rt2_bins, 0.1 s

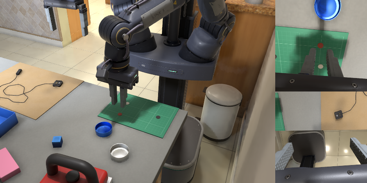R 485 -224 1072, 0 0 -100, 0 -100 0, 110. L 575 -11 904, 0 0 -100, -7 -100 0, 20. Camera 1107 261 1356, -76 -30 -57, -37 93 0

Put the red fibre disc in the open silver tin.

0 128 128 128 128 128 128 0 128 129 122 128 128 128 209
